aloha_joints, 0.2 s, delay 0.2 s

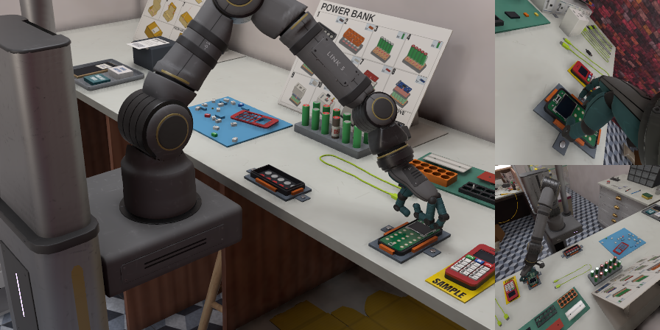R joints -1 34 -42 111 -16 20 74, 401 -322 30, 7 2 -100, 2 -100 -2, 28, tips 13 11 91, 13 67 92, 5 36 62. Torso joints 506. Base. Camera -480 -923 640, 56 70 -44, 78 -63 0
[-0.023, 0.600, -0.741, 1.935, -0.284, 0.341, 1.283, 0.35, 0.013, 0.011, 0.091, 0.013, 0.067, 0.092, 0.005, 0.036, 0.062, 0.506, 0.000, 0.000, 0.000]

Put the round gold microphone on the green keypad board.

[-0.032, 0.563, -0.757, 1.952, -0.294, 0.356, 1.271, 0.34, 0.013, 0.011, 0.091, 0.013, 0.067, 0.092, 0.005, 0.036, 0.062, 0.506, 0.000, 0.000, 0.000]
